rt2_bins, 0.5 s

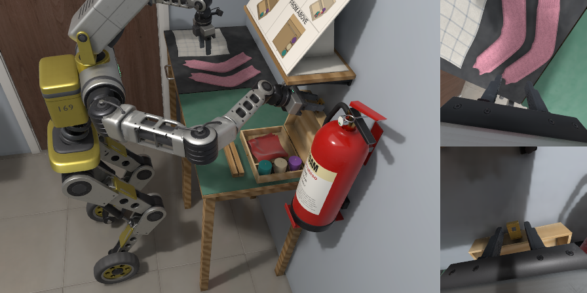R 699 -289 238, 95 -10 -31, -11 -99 0, 44. L 493 256 142, 9 1 -100, 16 -99 0, 49. Base. Camera 53 -1061 991, 27 64 -72, 94 -33 6

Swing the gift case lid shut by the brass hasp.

0 138 127 124 128 128 128 153 128 128 128 128 128 128 141 128 128 128
